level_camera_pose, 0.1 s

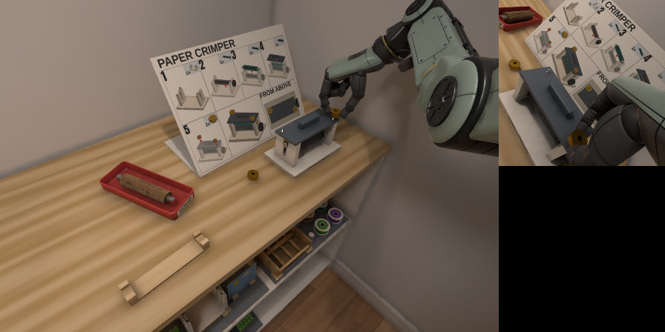R 238 385 625, 0 100 0, -91 0 41, 13, tips 20 33 149, 21 76 150, 8 54 76, -13 52 67. Base. Camera 513, 2 69 72, 100 -2 0
R559596406500600500409500541013t500500500i500500500m500500500r500500500 B500500500

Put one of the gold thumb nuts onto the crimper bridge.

R559598406500600500411500545000t501511497i502488497m500499500
